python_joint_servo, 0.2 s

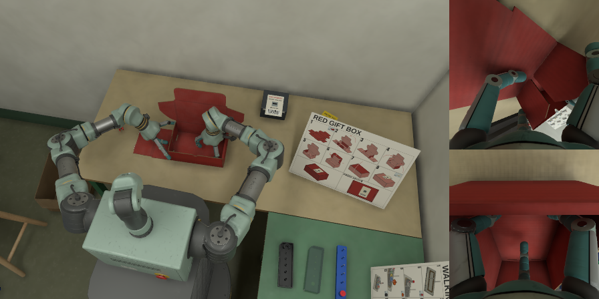R joints 82 21 -97 85 -122 90 65, 531 -67 792, 0 7 -100, -89 46 4, 84, tips 0 -50 147, 44 25 146, -43 25 146. L joints 61 43 -74 89 -106 72 -10, 525 140 775, 4 -55 -83, 88 -37 29, 121, tips 0 101 135, 3 -2 142, -84 -54 138. Torso joints 315. Base. Camera -200 -277 2163, 47 10 -88, 21 -98 0
right.servo_j([1.426, 0.365, -1.697, 1.485, -2.124, 1.570, 1.143])
right.gripper.move(0.084)
right.move_thumb(0.000, -0.050, 0.147)
right.move_index(0.044, 0.025, 0.146)
right.move_middle(-0.043, 0.025, 0.146)
left.servo_j([1.064, 0.745, -1.292, 1.560, -1.856, 1.257, -0.176])
left.gripper.move(0.121)
left.move_thumb(0.000, 0.101, 0.135)
left.move_index(0.003, -0.002, 0.142)
left.move_middle(-0.084, -0.054, 0.138)
torso.move(0.315)
base.move(0.000, 0.000, 0.000)

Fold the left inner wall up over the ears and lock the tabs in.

right.servo_j([1.399, 0.360, -1.702, 1.465, -2.137, 1.546, 1.143])
left.servo_j([1.049, 0.740, -1.292, 1.546, -1.850, 1.247, -0.179])
left.gripper.move(0.127)
left.move_thumb(0.000, 0.100, 0.136)
left.move_index(0.016, -0.012, 0.148)
left.move_middle(-0.080, -0.050, 0.142)
